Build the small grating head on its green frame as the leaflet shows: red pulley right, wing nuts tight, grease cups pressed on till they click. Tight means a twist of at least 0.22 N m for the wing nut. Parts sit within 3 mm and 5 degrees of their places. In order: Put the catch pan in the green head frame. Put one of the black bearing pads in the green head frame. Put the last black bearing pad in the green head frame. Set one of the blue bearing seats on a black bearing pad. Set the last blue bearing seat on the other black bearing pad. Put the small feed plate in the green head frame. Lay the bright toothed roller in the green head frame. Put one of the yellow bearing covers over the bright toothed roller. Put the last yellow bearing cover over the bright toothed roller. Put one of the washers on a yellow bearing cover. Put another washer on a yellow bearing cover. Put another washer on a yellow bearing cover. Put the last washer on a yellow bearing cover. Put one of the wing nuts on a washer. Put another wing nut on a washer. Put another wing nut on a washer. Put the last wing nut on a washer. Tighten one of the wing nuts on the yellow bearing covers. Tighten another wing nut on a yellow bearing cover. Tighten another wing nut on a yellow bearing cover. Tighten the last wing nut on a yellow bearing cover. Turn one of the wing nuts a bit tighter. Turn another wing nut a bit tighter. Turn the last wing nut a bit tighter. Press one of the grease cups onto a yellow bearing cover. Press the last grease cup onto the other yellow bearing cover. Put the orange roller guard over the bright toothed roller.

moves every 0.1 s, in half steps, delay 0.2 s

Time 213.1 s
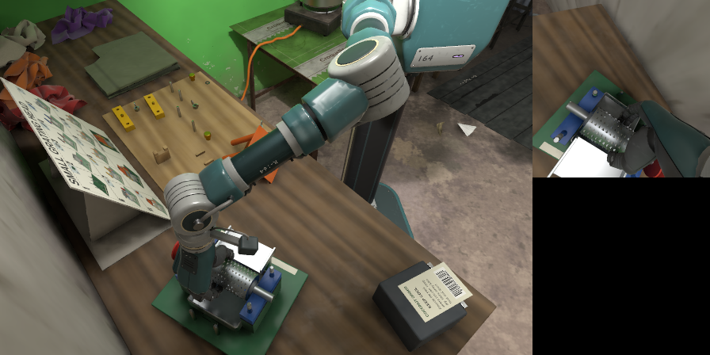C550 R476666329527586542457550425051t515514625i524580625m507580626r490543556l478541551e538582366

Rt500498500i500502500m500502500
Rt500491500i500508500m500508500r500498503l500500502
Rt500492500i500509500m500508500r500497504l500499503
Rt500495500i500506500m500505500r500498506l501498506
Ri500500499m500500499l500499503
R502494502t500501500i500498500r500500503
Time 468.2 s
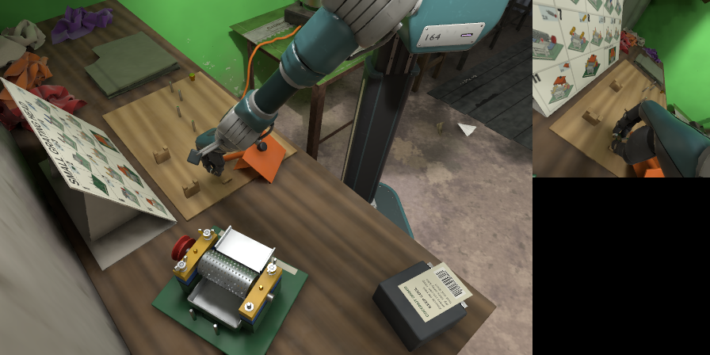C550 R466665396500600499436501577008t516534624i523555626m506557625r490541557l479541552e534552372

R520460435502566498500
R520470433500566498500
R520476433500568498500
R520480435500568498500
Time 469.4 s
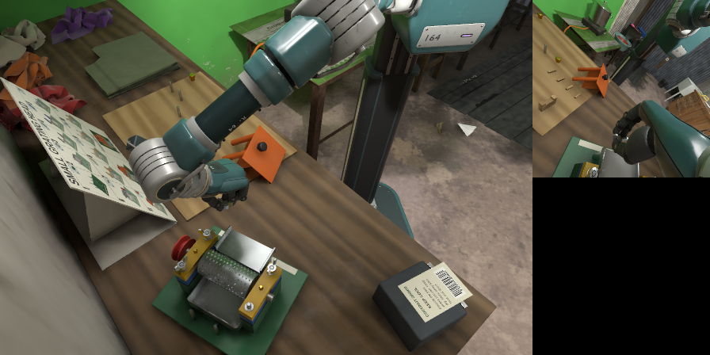C550 R477646355502600499571499570007t515534624i523555625m506558626r490542556l478542551e523562372

R522494433498568498500t502509497i499496499m500494497r500501500
R522494431498568500500e480504509
R522496427498568500500e494508502
R524498423498568500500e510516492
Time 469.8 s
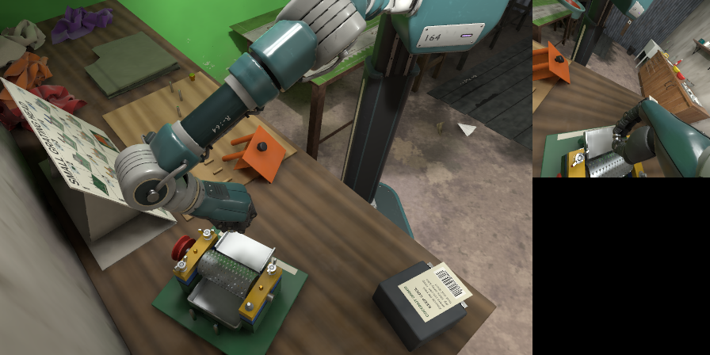C550 R482644341502600497596498528008t515534624i523555625m506558625r490542556l478542551e519564374

R526504417498568500500e526526483
R528510411496568502500e535532477
R526524423496558502500e531534479
R519542450496544500500e524542483
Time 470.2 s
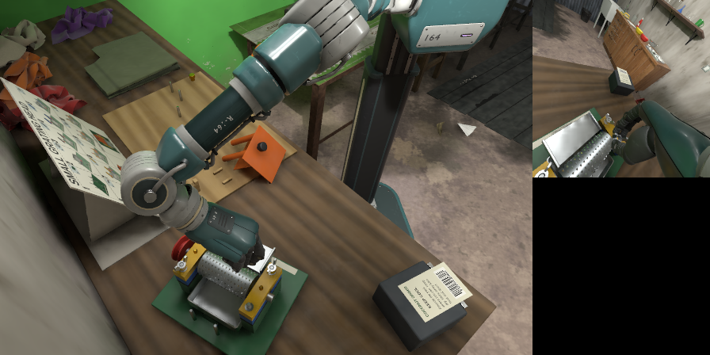C550 R486643324501600496598498479008t516534624i523555626m506557625r490543556l478542551e521565372

R509542474498528500500e514544488
R504524492
R502506500
R502500504498500502500t500509497
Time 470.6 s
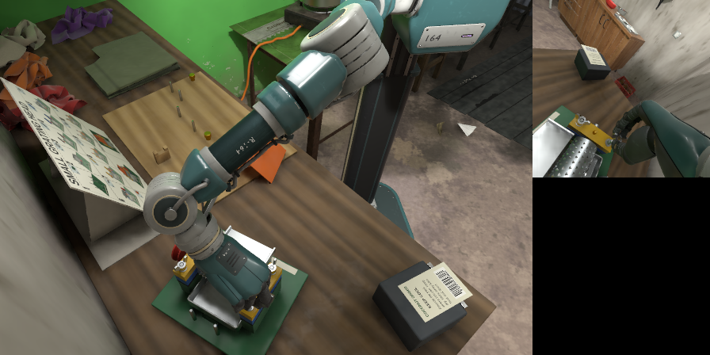C550 R490650311500600495586498449008t516534624i523555626m506557625r490543556l478542551e528572368

hold
hold
R502502502
R500506502
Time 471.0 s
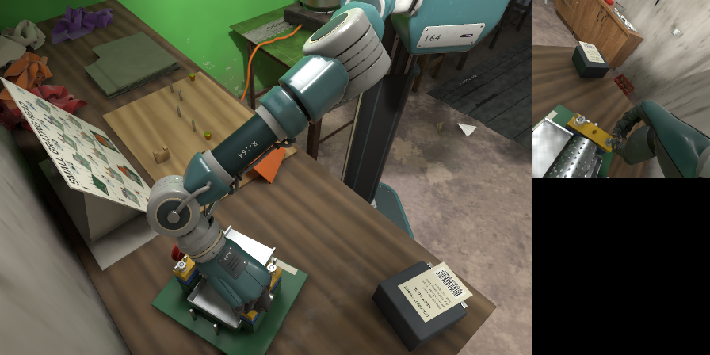C550 R490651311499600494585498448008t516534624i523555626m506557625r490543556l478542551e528573368

R500508504
R502508504
R502508502
R502506502
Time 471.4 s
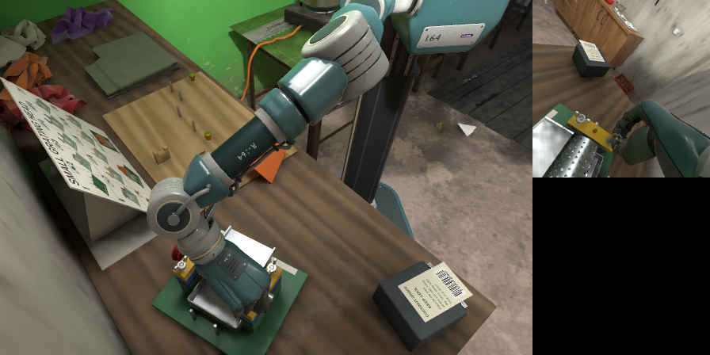C550 R490652311499600494585498448008t516534624i523555626m506557625r490543556l478542551e528574368

R502504502
R504504504
R504504504
R502506502
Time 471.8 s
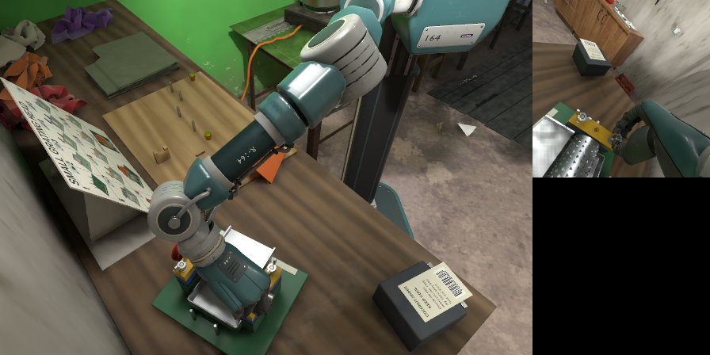C550 R490654311499600494585498448008t516534624i523555626m506557625r490543556l478542551e527575368

R502506502
R502506504
R502504504
R502504502
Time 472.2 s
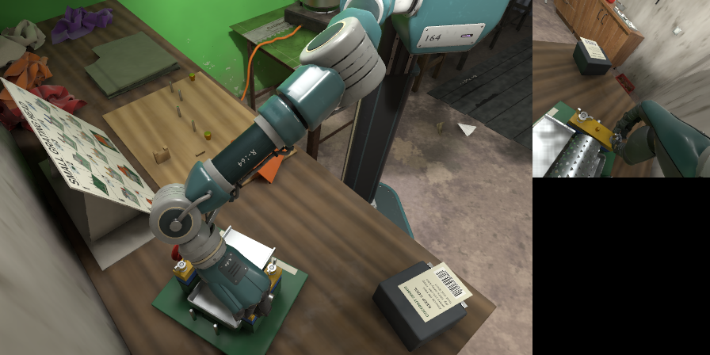C550 R490656311499600494585498448008t516534624i523555626m506557625r490543556l478542551e527576368

R502504502
Rt499509497
R502502504
hold
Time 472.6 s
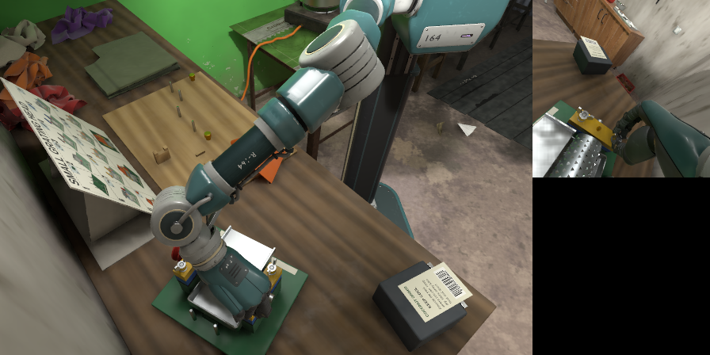C550 R490657311499600494585498448008t516534624i523555626m506557625r490543556l478542551e527577368

R502500504500500502500
hold
hold
R502498504
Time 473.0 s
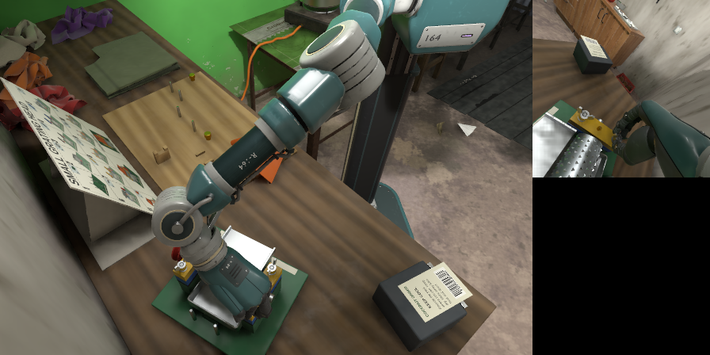C550 R490657311498600494585498448008t515534624i523555626m506557625r490543556l478542551e527577368

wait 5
R500498502500524500500t501509498
R502498502498550500500
R502498502498568500500
R502500500500578500500
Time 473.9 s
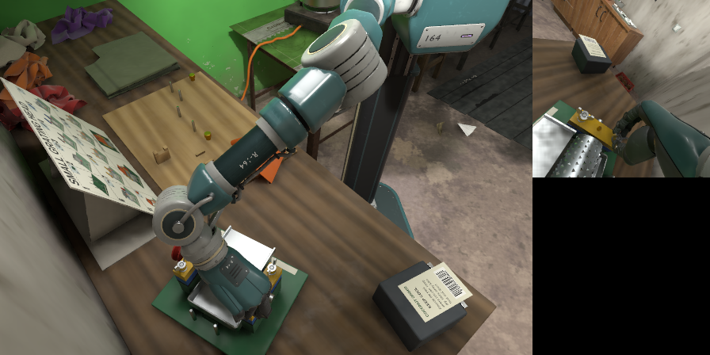C550 R490657311498600495582498442008t515534624i523555626m506557625r490543556l478542551e529575368

R502500500500580502500
R502500500500576502500
R500500500500562502500
R500500500500544502500
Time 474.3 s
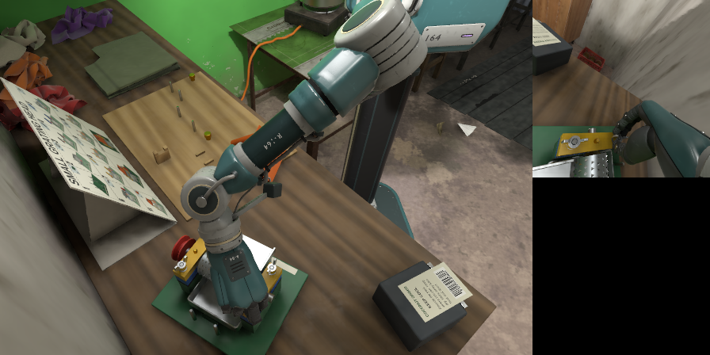C550 R490657311496600496540498408008t514534624i523554626m506558625r490543556l478542551e540567366

R500500502500524502500
hold
hold
Rt502507499i500497499m500495498
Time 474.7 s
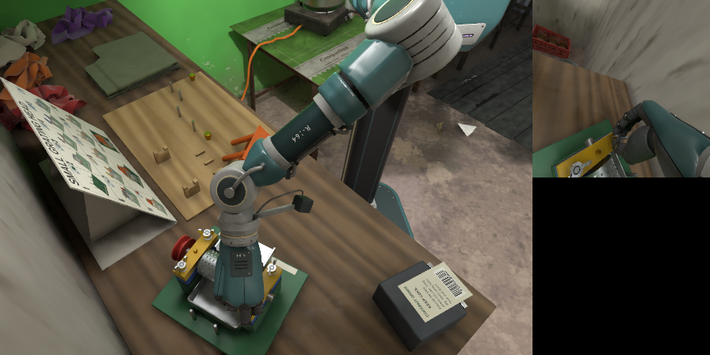C550 R490657310494600498506498400008t514534624i523554625m506558625r490543556l478542551e548564366

Rt501502499i500499499m500498499
Rt500499500i500501500m500501500
R500500502t500499500i499502500
Rt500498500i499502500m500502500
Rt500498500i500502500m500503500
Rt500494500i500507500m500506500r500499501l500499501
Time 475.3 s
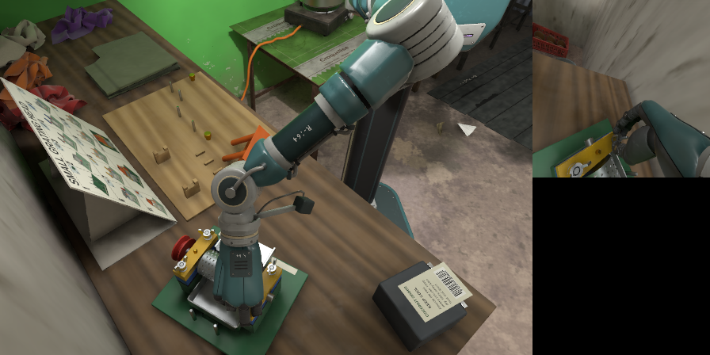C550 R490658310494600498505498400011t514532624i523556626m506559625r490543556l478542551e549564366

Rt500496500i500510500r500500503l500500503
Rt500498500r500499504l500498505
Rt501501500i500504500r500499503l500499503
R504496502i501500500r500497504l501497504
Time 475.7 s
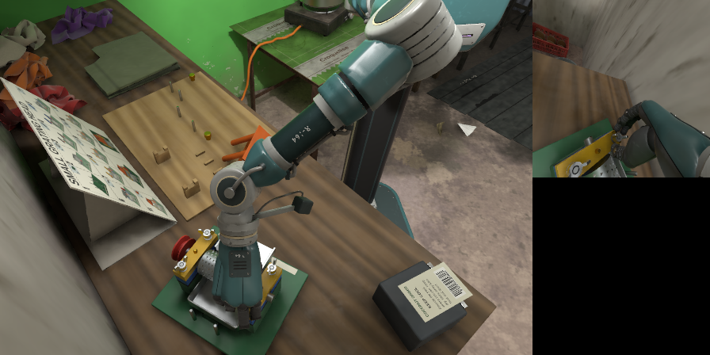C550 R490658310494600498506498400022t514527624i523564625m506565625r490542558l478541553e548564366

R504490502r500498504l501499503
R502480502i500499500l501499503
R502462502r500500502
R502450502r500500502l500500501
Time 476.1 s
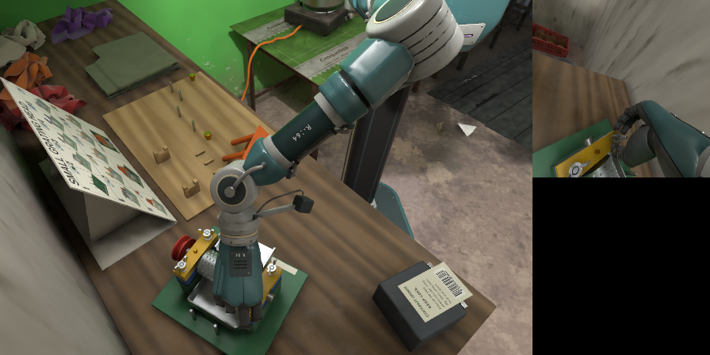C550 R490656310494600498506498400022t515529624i524566625m506565625r490540563l479539558e549564366

R504462502
R502486504
hold
hold
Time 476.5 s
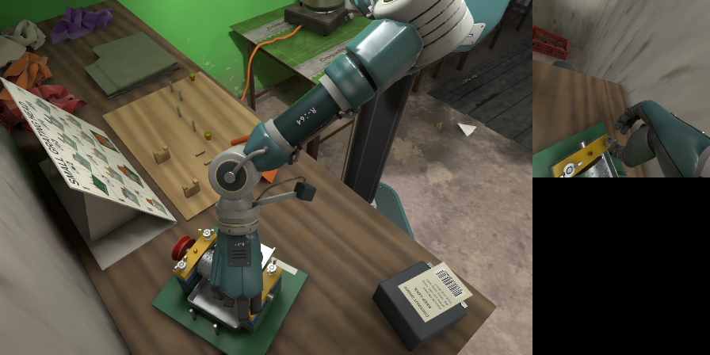C550 R490649310494600498506498400022t515529624i523566625m506565625r490540565l479539559e550559367

hold
Rt515505500i501510501m500505502r500500502
Rt538522492i503537497m500529505r499500516l501498505
Rt549541477i503561485m499561496r496526548l497507529
